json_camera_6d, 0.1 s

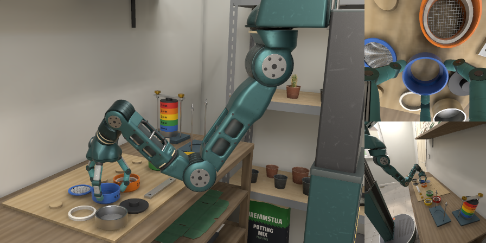R -221 195 1100, -1 97 25, 78 17 -61, 75, tips 0 -46 152, 40 23 152, -39 23 152. Base. Camera 509, 2 -97 -25
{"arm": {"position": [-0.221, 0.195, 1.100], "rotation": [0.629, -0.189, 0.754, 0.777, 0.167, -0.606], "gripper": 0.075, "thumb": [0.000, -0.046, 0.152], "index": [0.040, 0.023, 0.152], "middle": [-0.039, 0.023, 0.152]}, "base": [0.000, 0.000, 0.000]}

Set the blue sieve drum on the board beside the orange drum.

{"arm": {"position": [-0.221, 0.199, 1.101], "rotation": [0.629, -0.188, 0.754, 0.777, 0.167, -0.607], "gripper": 0.061, "thumb": [0.000, -0.033, 0.149], "index": [0.023, 0.014, 0.148], "middle": [-0.023, 0.014, 0.148]}, "base": [0.000, 0.000, 0.000]}
